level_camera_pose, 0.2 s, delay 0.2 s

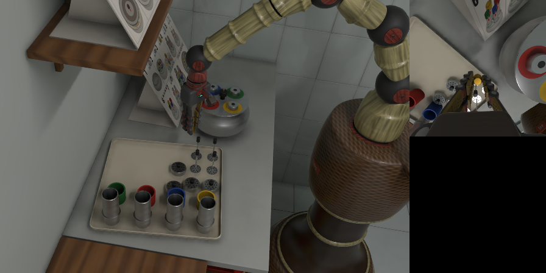R 53 1055 1149, -1 100 -1, 75 1 66, 22. Camera 1168, 6 69 72, 100 -9 0
R513764537499600499575501566022

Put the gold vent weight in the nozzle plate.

R525748551500600500572500570000
